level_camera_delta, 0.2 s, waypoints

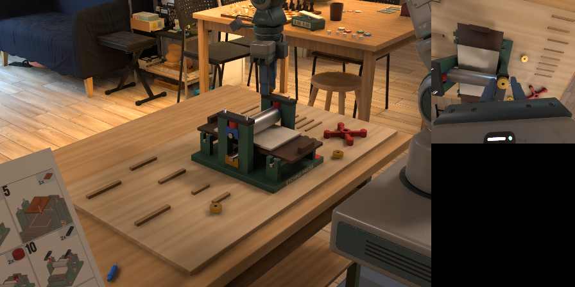R 120 442 1265, 2 100 -1, 45 0 89, 33. Base. Camera 615, -1 42 91, 100 2 0

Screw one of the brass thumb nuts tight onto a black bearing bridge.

R499502500501500500505 B500500500
